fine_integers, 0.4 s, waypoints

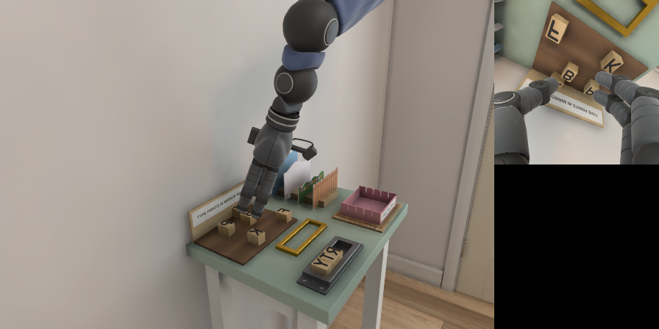R 705 -19 74, 34 12 -93, -56 82 -10, 52, tips 0 -38 176, 15 37 178, -15 37 178. Camera 215 443 409, 69 -63 -36, -69 -72 -5
70472,-1850,7365,-8379,26430,203,5241,0,-3824,17646,1517,3669,17782,-1517,3665,17790

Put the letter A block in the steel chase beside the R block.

75108,-2626,5988,-4557,29975,105,5216,0,-3746,17636,1517,3679,17775,-1517,3675,17784
